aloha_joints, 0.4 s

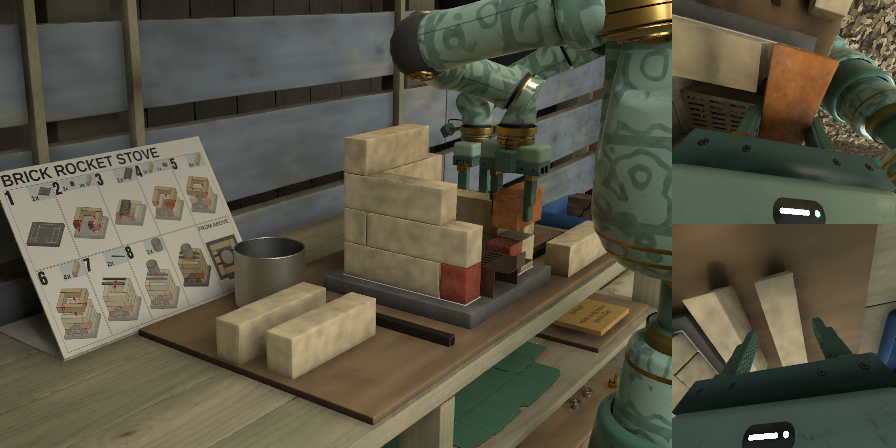R joints 80 33 -111 58 -103 71 5, 547 -310 102, -1 1 -100, 0 -100 -1, 76. L joints 82 2 -108 98 -130 88 -16, 328 -50 157, -1 0 -100, -100 0 1, 49. Torso joints 426. Base. Camera -297 1232 528, 60 -75 -27, -78 -62 0
[1.424, 0.035, -1.885, 1.703, -2.273, 1.533, -0.280, 0.44, 1.401, 0.581, -1.945, 1.008, -1.798, 1.231, 0.092, 0.69, 0.426, 0.000, 0.000, 0.000]

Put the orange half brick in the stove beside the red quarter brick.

[1.422, 0.041, -1.885, 1.706, -2.279, 1.526, -0.277, 0.35, 1.402, 0.585, -1.945, 1.014, -1.800, 1.228, 0.095, 0.69, 0.426, 0.000, 0.000, 0.000]
